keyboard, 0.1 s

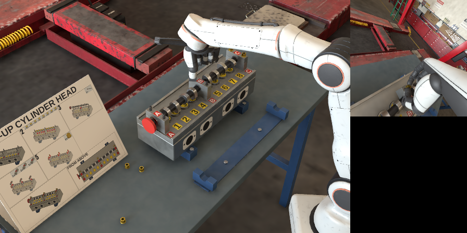R 65 980 1250, 1 100 0, 19 0 98, 2, tips 25 49 154, 26 80 156, 9 64 90, -15 61 80, -31 60 73. Base. Camera 1178, 0 68 73, 100 0 0

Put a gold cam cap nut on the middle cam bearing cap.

> f2 x2
